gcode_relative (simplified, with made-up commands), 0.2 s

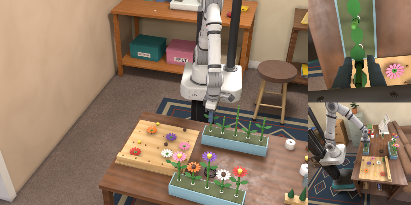R 481 66 147, -1 0 -100, 99 -16 -1, 24. Base. Camera 1943 80 1279, -80 -16 -58, -18 98 -3

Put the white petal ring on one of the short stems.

G91 G1 X0.0 Y0.0 Z0.4
